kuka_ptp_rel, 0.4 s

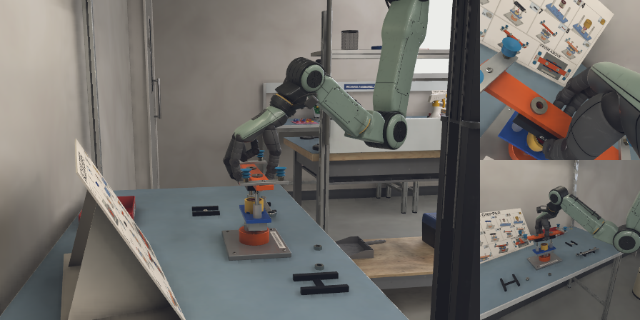R joints -43 7 116 -18 -90 25, 487 310 168, 0 -1 -100, 98 21 -1, 44, tips 19 25 148, 31 88 150, 8 88 150, -13 52 67. Torso joints 793. Base. Camera 425 1383 389, 9 -98 -17, -100 -9 -1

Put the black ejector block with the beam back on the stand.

PTP_REL {A1 0.03, A2 -1.16, A3 -2.42, A4 -0.02, A5 3.40, A6 1.08}
GRIP(29.6)
